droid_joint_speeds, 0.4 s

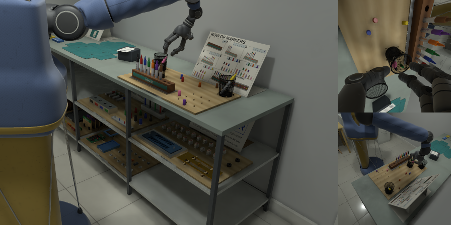R joints -12 111 -4 92 -64 48 -19, 587 -705 967, 4 49 -87, -50 77 41, 32, tips 0 -22 176, 15 45 178, -15 20 178. Torso joints 611. Base. Camera -1262 -479 1462, 90 -11 -43, -11 -99 4

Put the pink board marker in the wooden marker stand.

[-0.02, -0.07, 0.01, 0.08, 0.05, -0.11, 0.07, 0.79, 0.000, 0.000, 0.000, 0.000, 0.000, 0.000, 0.000, 0.000, 0.000, 0.000, 0.000, 0.000, 0.000]
